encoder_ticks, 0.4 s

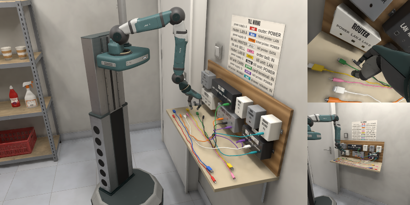R joints -30 68 117 -40 4, 438 242 948, -4 2 -100, 89 46 -3, 12, tips 15 28 124, 15 66 126, 6 44 74. Torso joints 936. Base. Camera 1098 -1096 1664, -54 73 -41, 81 58 -3
1702,2817,3376,1594,2094,12,15,28,124,15,66,126,6,44,74,936,0,0,2048

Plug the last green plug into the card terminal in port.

1661,2857,3342,1569,2056,13,15,27,125,15,66,126,6,44,75,936,0,0,2048
